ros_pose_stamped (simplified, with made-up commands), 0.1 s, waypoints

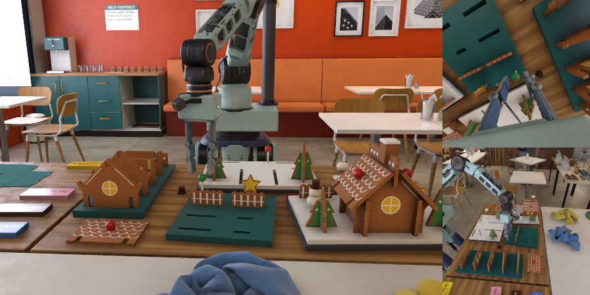R 604 -74 97, 0 0 -100, -28 -96 0, 38. Base. Camera 1570 32 382, -97 -5 -24, -5 100 -1
pose: {position: {x: 0.6040, y: -0.0739, z: 0.0966}, orientation: {x: -0.990, y: 0.141, z: -0.001, w: 0.002}}
gripper: {position: 0.0384}
base: {forward: 0.0000, left: 0.0000, turn_left: 0.000}

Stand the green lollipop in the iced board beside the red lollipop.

pose: {position: {x: 0.6044, y: -0.0734, z: 0.0711}, orientation: {x: -0.990, y: 0.141, z: -0.001, w: 0.003}}
base: {forward: -0.0003, left: 0.0001, turn_left: 0.000}
